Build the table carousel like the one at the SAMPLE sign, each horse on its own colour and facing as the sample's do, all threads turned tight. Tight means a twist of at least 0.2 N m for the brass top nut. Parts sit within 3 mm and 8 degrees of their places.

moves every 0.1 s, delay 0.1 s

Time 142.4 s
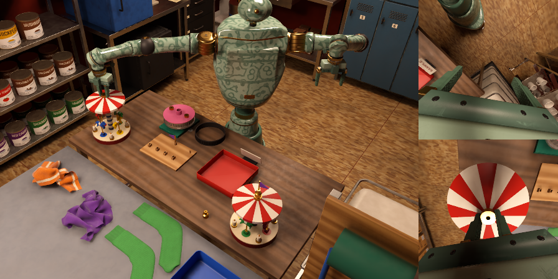C541 R366777652500600501595500468029e417731703 L647755649500600501600500503110e691724700

R498500500
hold
R499500500
R500501500
hold
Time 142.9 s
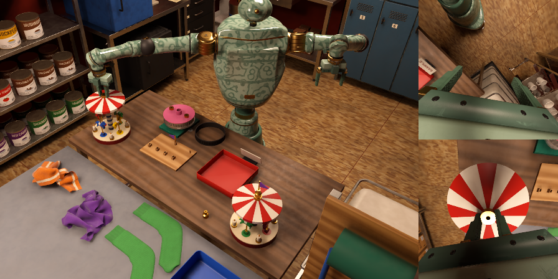C541 R366778652500600501595500468029e417732702 L647755649500600501600500503110e691724700

R500501500
hold
hold
hold
R500501500499497501500
R500503500499495501500
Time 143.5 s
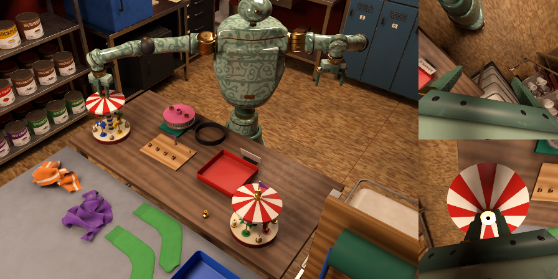C541 R366778652500600501595500468029e417732703 L647755649500600501600500503110e691724700

R499507501499491500500
R499510501500489500500
R500512500500490500500
R500512500499493501500
R500514501499496500500
